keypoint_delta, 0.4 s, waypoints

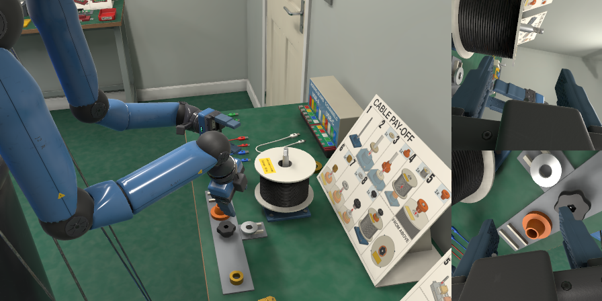R -5 725 894, 19 91 36, -40 41 -82, 70. L -1 670 1096, 74 0 -67, 0 -100 0, 72. Base. Camera 1630, -2 54 84, 100 4 0

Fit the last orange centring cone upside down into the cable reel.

R482540602457558418451483403 L500500500500500500500500500 B500500500
